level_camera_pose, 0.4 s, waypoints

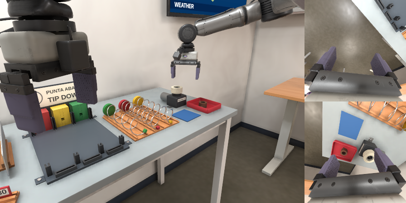R 142 170 803, 0 100 0, -95 0 32, 94. L -135 97 254, 0 100 0, 35 0 93, 94. Base. Camera 343, -1 34 94, 100 2 0
R535542451500600500405500532094 L466524314500600500535500593094 B500500500

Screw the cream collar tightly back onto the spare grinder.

done
